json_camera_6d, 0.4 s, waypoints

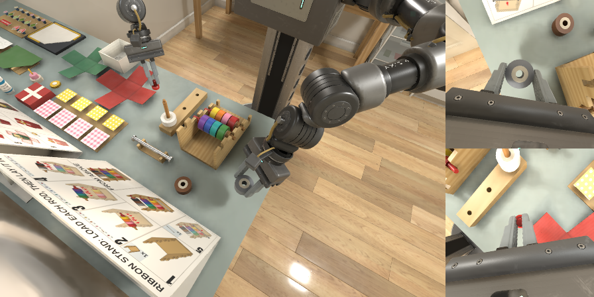R -233 -229 752, 15 83 53, -91 33 -26, 10. L 56 90 572, -45 63 64, -42 -77 47, 48. Camera 1437, 3 -53 -84
{"right": {"position": [-0.233, -0.229, 0.752], "rotation": [0.390, 0.446, -0.806, -0.908, 0.332, -0.255], "gripper": 0.010}, "left": {"position": [0.056, 0.090, 0.572], "rotation": [-0.791, 0.055, -0.609, -0.420, -0.774, 0.475], "gripper": 0.048}}

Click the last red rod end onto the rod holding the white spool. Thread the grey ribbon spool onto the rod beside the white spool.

{"right": {"position": [-0.292, -0.263, 0.702], "rotation": [0.384, 0.450, -0.806, -0.909, 0.337, -0.245], "gripper": 0.000}, "left": {"position": [-0.009, -0.002, 0.557], "rotation": [-0.800, 0.052, -0.598, -0.410, -0.775, 0.481], "gripper": 0.038}}
